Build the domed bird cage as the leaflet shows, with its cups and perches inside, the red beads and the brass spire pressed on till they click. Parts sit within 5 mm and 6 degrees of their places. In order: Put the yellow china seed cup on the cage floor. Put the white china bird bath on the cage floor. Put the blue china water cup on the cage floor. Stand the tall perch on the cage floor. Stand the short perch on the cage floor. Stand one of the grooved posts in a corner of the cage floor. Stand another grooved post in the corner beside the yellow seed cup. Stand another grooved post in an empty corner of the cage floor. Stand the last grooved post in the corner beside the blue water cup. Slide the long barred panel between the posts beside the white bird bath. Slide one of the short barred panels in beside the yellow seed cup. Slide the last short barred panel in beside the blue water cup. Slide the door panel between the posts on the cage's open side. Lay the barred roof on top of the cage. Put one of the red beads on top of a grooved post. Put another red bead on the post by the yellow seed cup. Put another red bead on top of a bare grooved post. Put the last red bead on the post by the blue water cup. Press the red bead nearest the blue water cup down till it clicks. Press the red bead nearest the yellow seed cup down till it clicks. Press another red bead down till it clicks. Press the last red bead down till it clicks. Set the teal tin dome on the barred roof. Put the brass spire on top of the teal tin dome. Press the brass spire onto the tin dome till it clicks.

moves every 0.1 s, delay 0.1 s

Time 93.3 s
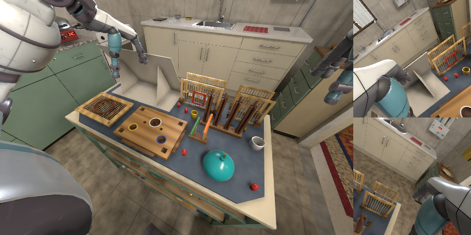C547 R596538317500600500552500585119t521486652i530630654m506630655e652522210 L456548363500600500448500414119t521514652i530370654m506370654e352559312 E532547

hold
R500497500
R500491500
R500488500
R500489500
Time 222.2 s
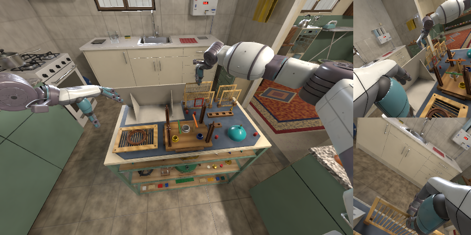C546 R540605443500600500488500599001t521545653i530566655m506567654e618546329 L425587345526595514455525415119t521514652i530370654m506370654e335540221 E486546

R500489500
R499475499
R498460497
R496453494e501481500
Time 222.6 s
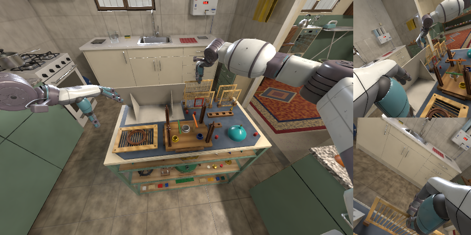C546 R540601443500600500488500599001t521545653i530566655m506567654e619545329 L425587345526596514455525415119t521514652i530370654m506370654e335540220 E486546

R493448490e502477499
R490449486e501478499
R486453480500500500500e502481498
R483455475e502482498
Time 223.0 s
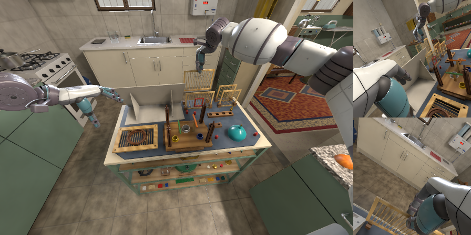C546 R537580439500600500488500599001t521545653i530566655m506567654e620536329 L425587345526595514455525415119t521514652i530370654m506370654e335540221 E486546

R482459471500501500500e502484498
R481458469e501484498
R483458468500501501500e502483497
R484460466500501501500e503483496
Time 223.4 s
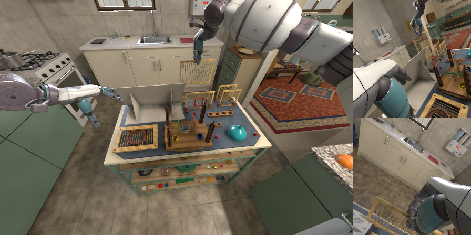C546 R530561427499600501489499599001t521545653i530566655m506567654e621529327 L425586345526595514455525415119t521514652i530370654m506370654e335540221 E486546

R485467461e503485496
R485473457499501500500e506487494
R486485453500501501500e508491493
R485500450
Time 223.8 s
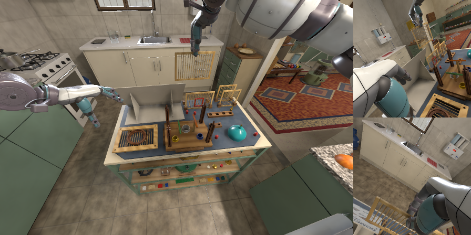C546 R523546411498600502490497599001t521545653i530566655m506567654e623522325 L425586345526595514455525415119t521514652i530370654m506370654e335540221 E486546

R486511449
R487519452
R489529459e506506496
R490534468
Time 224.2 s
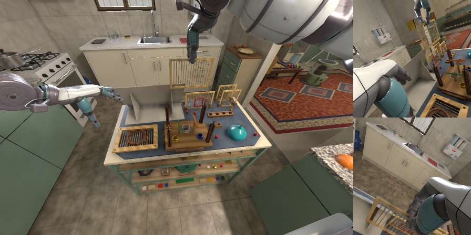C546 R517549389498600503491496600001t521545653i530566655m506567654e627523322 L425586345526595514455525415119t521514652i530370654m506370654e335540221 E486546

R495532482
R498526494
R500514500
hold
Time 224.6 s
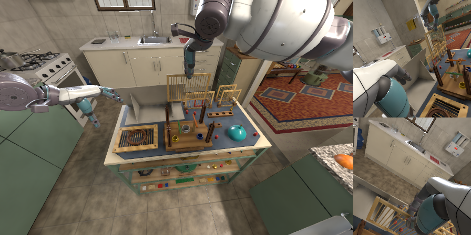C546 R515562380498600503491497600001t521545653i530566655m506567654e629528322 L425587345526595514455525415119t521514652i530370654m506370654e335540221 E486546

hold
hold
hold
hold
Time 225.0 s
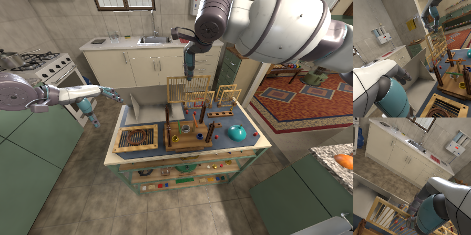C546 R515563381498600502491498600001t521545653i530566655m506567654e629528322 L425587345526595514455525415119t521514652i530370654m506370654e335540221 E486546

R499507499501501500500
R499514499
R499517499501501499500
R500514500
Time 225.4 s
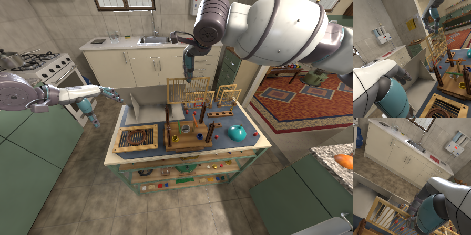C546 R514566380498600503491497600001t521545653i530566655m506567654e629529322 L425587345526595514455525415119t521514652i530370654m506370654e335540221 E486546

R499508499
hold
R500500500
hold
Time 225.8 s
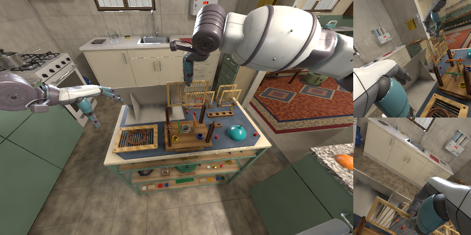C546 R514570380499600504492496600001t521545653i530566655m506567654e629531322 L425587345526595514455525415119t521514652i530370654m506370654e335540221 E486546

R500501500
R500503500
R500506500500500501500e503500498
R500508500
R501507500
